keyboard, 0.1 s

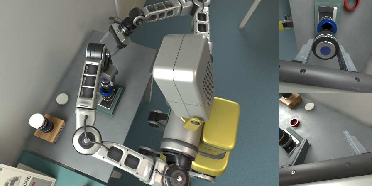R -166 869 588, -71 61 -35, -44 0 90, 81. L -149 829 405, 0 100 0, -86 0 50, 55. Base. Camera 1737, -1 92 38, 100 1 0

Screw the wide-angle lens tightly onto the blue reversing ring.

L> a2 f3 s4 x10
